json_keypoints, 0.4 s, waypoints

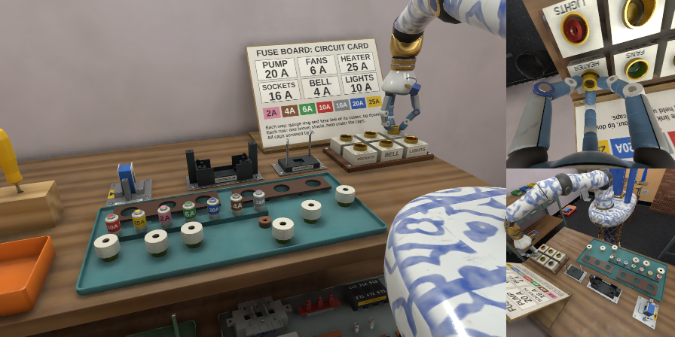R 671 -208 69, 0 1 -100, 69 72 1, 20, tips 0 -22 147, 17 10 147, -10 6 147. Base. Camera -110 384 371, 88 -21 -43, -24 -97 -4
{"arm": {"points": [671.9, -208.9, 188.7, 657.8, -222.0, 68.6, 685.2, -193.3, 68.8], "thumb": [0.0, -22.3, 147.1], "index": [16.6, 10.0, 146.7], "middle": [-10.4, 5.6, 146.8]}, "base": [0.0, 0.0, 0.000]}

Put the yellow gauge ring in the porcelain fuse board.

{"arm": {"points": [672.0, -208.7, 188.2, 653.0, -226.9, 68.0, 690.1, -188.0, 68.3], "thumb": [0.0, -28.1, 146.7], "index": [22.8, 13.4, 146.5], "middle": [-20.2, 11.5, 146.3]}, "base": [0.1, -0.1, 0.000]}
